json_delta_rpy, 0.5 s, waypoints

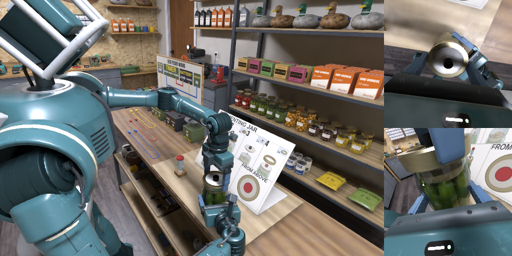R 464 -31 99, 13 98 -16, 99 -13 0, 91. L 463 -35 186, 1 0 -100, 25 -97 0, 91. Camera 214 -573 663, 26 86 -44, 96 -29 1

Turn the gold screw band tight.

{"right": {"position": {"x": -0.9, "y": 0.8, "z": -0.2}, "rotation": {"roll": -0.2, "pitch": -0.2, "yaw": 0.4}, "grip": 0.74}, "left": {"position": {"x": 0.9, "y": 0.1, "z": -0.4}, "rotation": {"roll": 0.4, "pitch": 0.6, "yaw": -60.0}, "grip": 0.73}}
